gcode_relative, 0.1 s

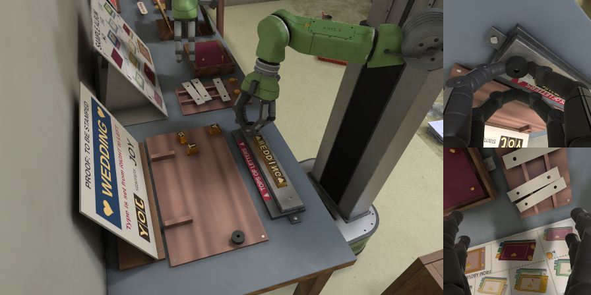R 460 -256 149, -1 0 -100, 42 91 0, 126, tips 18 -74 147, 18 74 147, -18 74 147, -18 -74 147. L 394 27 41, 30 17 -94, -48 88 0, 20, tips 19 17 146, 18 -19 147, -18 -6 142, -18 4 142. Base. Camera 727 585 633, -28 -63 -72, -92 40 1

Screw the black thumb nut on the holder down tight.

T2 G91 G1 X0.2 Y-1.4 Z-0.1 A-0.4 B0.0 C-6.5 S4.8
